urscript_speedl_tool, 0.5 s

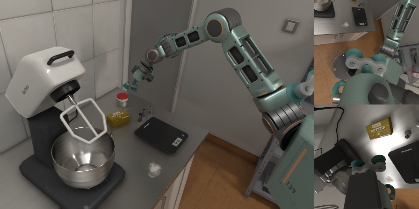R -54 576 927, -50 86 -11, 73 49 47, 40. L 266 170 338, -8 73 68, 81 -35 47, 40. Camera 785, 7 57 82, 99 -12 0

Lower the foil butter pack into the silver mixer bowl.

speedl(in_tool([0.035, 0.068, 0.120, -0.18, -0.16, 0.30]), a=5) # right
rq_move(0) # right
speedl(in_tool([0.001, 0.000, 0.001, 0.00, 0.00, 0.00]), a=5) # left
rq_move(0) # left
